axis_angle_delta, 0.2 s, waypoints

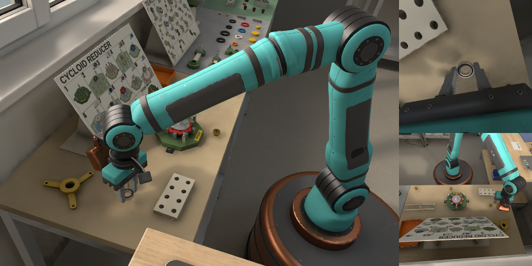R 710 341 769, 0 1 -100, 36 93 0, 34. Camera 461 851 1465, 11 -76 -64, -97 -23 10

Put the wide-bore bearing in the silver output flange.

position: -1.2 -6.7 2.0; rotation: -0.32 -0.53 -0.78 0.5; gripper: 0.0
